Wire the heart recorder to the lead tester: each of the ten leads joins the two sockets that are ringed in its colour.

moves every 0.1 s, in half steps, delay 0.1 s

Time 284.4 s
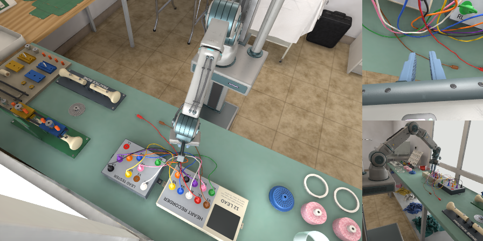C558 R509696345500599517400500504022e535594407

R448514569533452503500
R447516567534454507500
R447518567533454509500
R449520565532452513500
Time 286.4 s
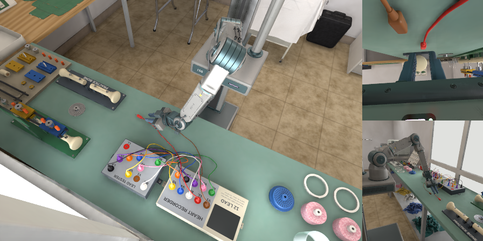C558 R465728395425555537456500410022e543617390

R476506512500506500500
R463508516500510500500
R456510516500512500500
R462514515500508500500
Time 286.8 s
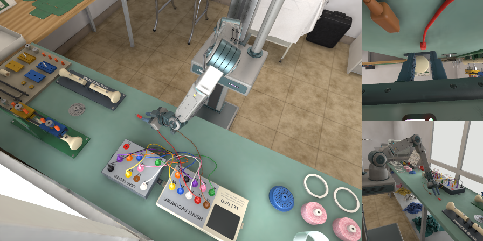C558 R459729398427554541451500413025e537619391

R472524514
R480526513
R486522509
R489516507
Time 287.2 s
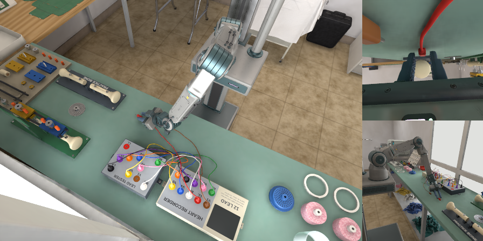C558 R454734401428554542450500414025e533624390

hold
hold
hold
R498502500500500500475
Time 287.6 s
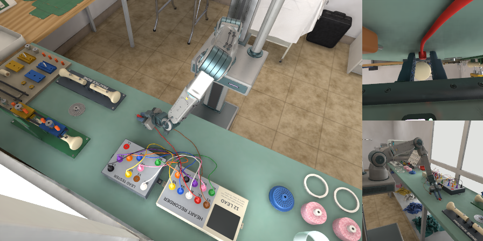C558 R453735401427554542450500414025e533625390

hold
hold
hold
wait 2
R500474500500502498500
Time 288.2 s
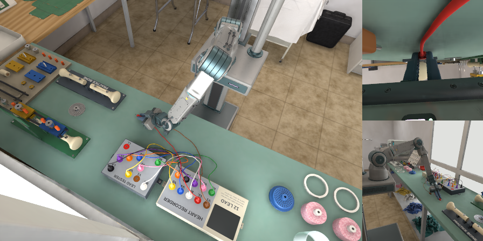C558 R453735401427554542450500413012e533625390

R500444498497504497500
R498420492491512486500
R499418486482522473500
R495426479474530465500
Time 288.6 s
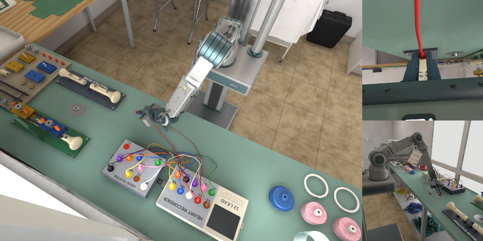C558 R453721399437564544443500418012e528608399

R494440475471532463500
R495448468469534464500
R494452464466534467500
R493456461462532467500
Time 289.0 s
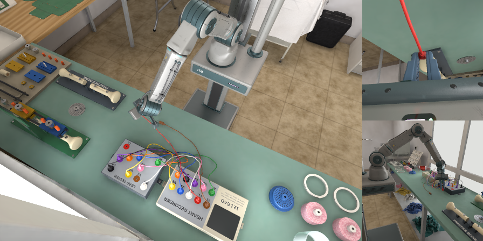C558 R452710394462583540427500432012e517599412

R492460455461532470500
R491462451459532472500
R493466448457532475500
R493470448458534479500
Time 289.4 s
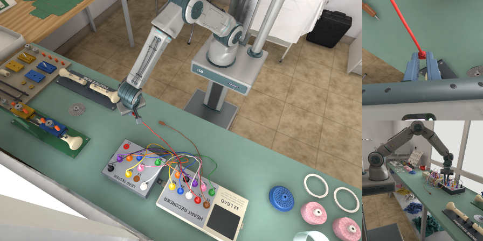C558 R450701383491598516412500453012e505594428

R490476445457534481500
R489482441455532483500
R489486441454532486500
R489490441452532488500
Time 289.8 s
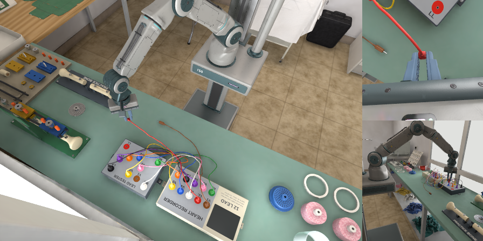C558 R448697373503599489404500473012e500595434

R488498439451532490500
R488512435452532494500
R488528435456530497500
R490556445469522499500
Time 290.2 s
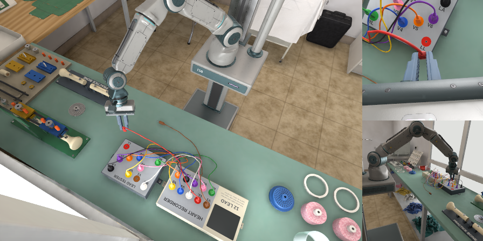C558 R446697360502590456400500496012e493597442

R493576459482512500500
R497576478
R500558492498502500500
R502530500
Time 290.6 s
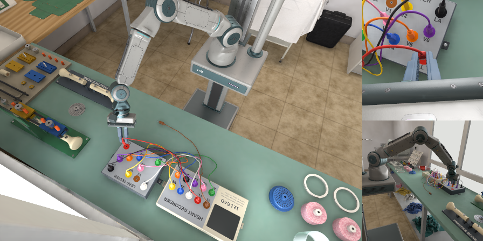C558 R444712353498584446400500504012e485609441

hold
hold
hold
R498508502
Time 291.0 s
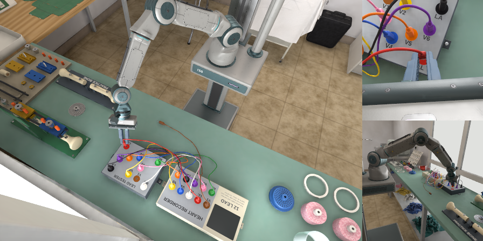C558 R444714353498584446400500504012e484610441

R498514502
R498518502
R500516500
R500516500
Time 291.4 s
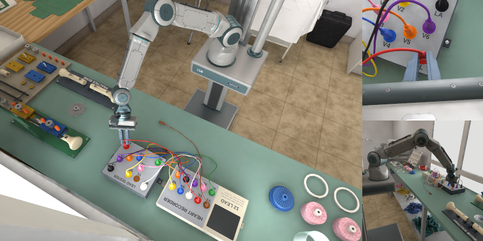C558 R444717353498584446400500504012e483612441

R500514500
R500516500500500500500
hold
hold
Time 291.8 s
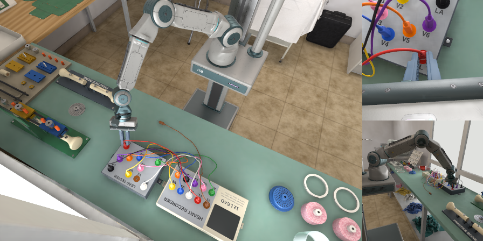C558 R444719353498584446400500504012e483613441

hold
R500512498
R500520498
R500528498
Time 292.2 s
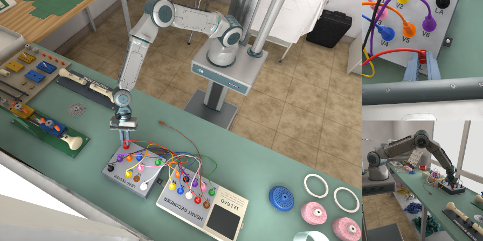C558 R444719353498584445400500504012e482613441

R500532498
R500530498
R500520498
R500510498
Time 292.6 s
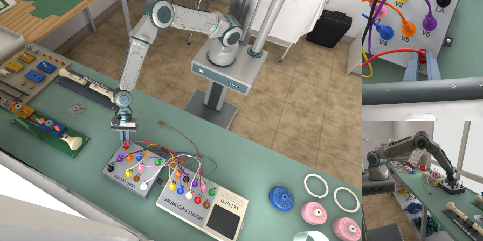C558 R444720353498583445400500504012e481615442

R500498498
R500496498
hold
hold
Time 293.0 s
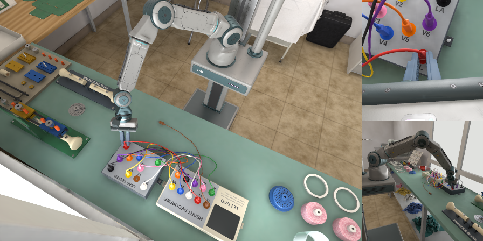C558 R444720353498584446400500504012e482614441

R500496498500500500510
hold
hold
R500500502
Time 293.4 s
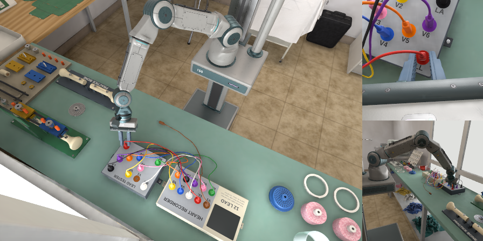C558 R444720353498584446400500504022e482614441

R500486508
R502460518
R509432533504496501500
R523414546512490499500
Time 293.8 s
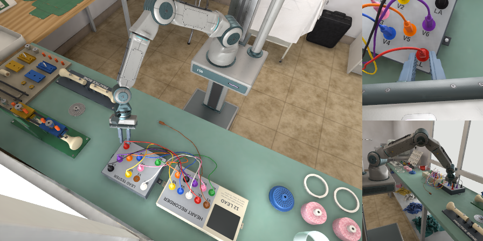C558 R445712357498585447400500503022e485607444

R536418549525482501500
R547438545537472502500
R553460537546468504500
R554476533549466508500
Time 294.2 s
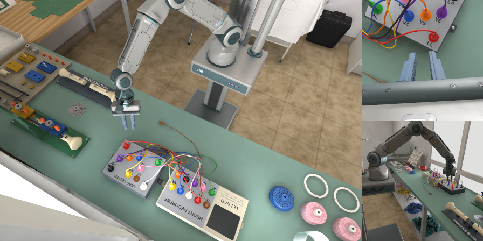C558 R454698366504595468401499486022e497593440

R558486532547466510500
R562494531546466512500
R564500529547466516500
R563508527545466519500
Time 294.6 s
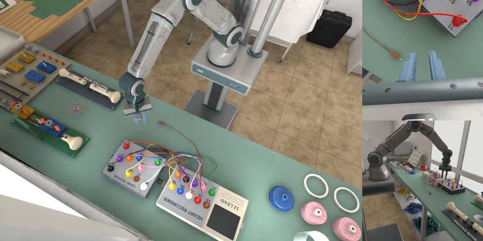C558 R465696371501600497406499465022e506589433

R563514525544464521500
R561518525542464523500
R561520523541466528500
R560524521538466531500
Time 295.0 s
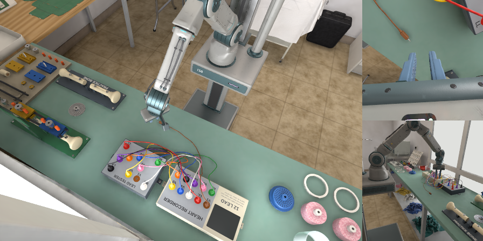C558 R479700377479594528420500440022e524587419

R558530520536466531500
R553536519534466533500
R547542518533466536500
R545546517529466537500
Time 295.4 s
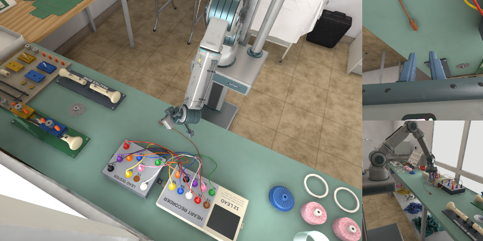C558 R491708381449576540438499422022e540592406

R535558519524468536500
R525574519520472533500
R512580516513480524500
R499570513507490513500
